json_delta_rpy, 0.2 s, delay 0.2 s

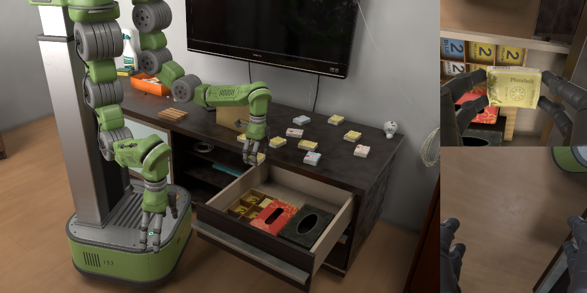R 319 -415 545, 0 0 -100, 0 100 0, 126, tips 18 -74 147, 18 74 147, -18 74 147, -18 -74 147. L 516 70 542, 0 0 -100, 29 96 1, 64, tips 18 40 147, 18 -40 147, -18 -39 147, -18 39 147. Base. Camera 687 -1204 1271, -21 86 -47, 97 24 0

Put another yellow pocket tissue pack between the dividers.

{"right": {"position": {"x": 0.0, "y": -0.3, "z": -0.3}}, "left": {"position": {"x": -9.1, "y": -29.1, "z": -16.2}, "rotation": {"roll": -0.1, "pitch": 0.5, "yaw": -1.5}, "grip": 0.48}}
